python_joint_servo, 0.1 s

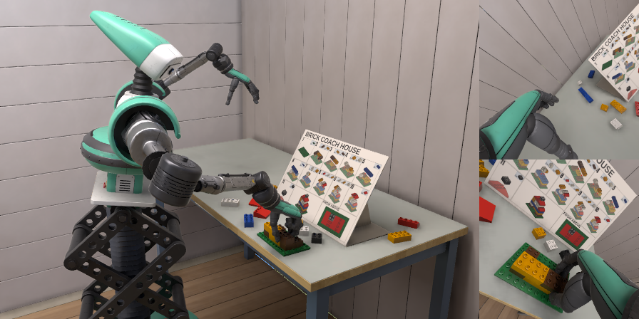R joints 57 82 -74 127 41 -44 49, 447 -259 799, 2 0 -100, 97 24 2, 29, tips 13 20 124, 23 65 125, 6 63 122, -10 43 56, -22 42 51. L joints 94 82 -52 122 83 -90 39, 447 313 1112, 0 0 -100, -100 -1 0, 96, tips 15 12 123, 21 -106 124, 4 -106 125, -13 -107 122, -28 -104 102. Torso joints 218. Base. Camera 49 -1446 1426, 20 93 -30, 98 -22 -1
right.servo_j([1.000, 1.433, -1.287, 2.211, 0.714, -0.769, 0.848])
right.gripper.move(0.029)
right.move_thumb(0.013, 0.020, 0.124)
right.move_index(0.023, 0.065, 0.125)
right.move_middle(0.006, 0.063, 0.122)
right.move_ring(-0.010, 0.043, 0.056)
right.move_little(-0.022, 0.042, 0.051)
left.servo_j([1.643, 1.430, -0.914, 2.132, 1.453, -1.567, 0.677])
left.gripper.move(0.096)
left.move_thumb(0.015, 0.012, 0.123)
left.move_index(0.021, -0.106, 0.124)
left.move_middle(0.004, -0.106, 0.125)
left.move_ring(-0.013, -0.107, 0.122)
left.move_little(-0.028, -0.104, 0.102)
torso.move(0.218)
base.move(0.000, 0.000, 0.000)

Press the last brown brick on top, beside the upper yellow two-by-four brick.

right.servo_j([1.003, 1.440, -1.285, 2.213, 0.735, -0.775, 0.837])
right.gripper.move(0.032)
right.move_index(0.023, 0.067, 0.125)
right.move_middle(0.006, 0.068, 0.124)
right.move_ring(-0.010, 0.042, 0.056)
right.move_little(-0.021, 0.041, 0.051)
left.servo_j([1.645, 1.426, -0.914, 2.130, 1.452, -1.570, 0.678])
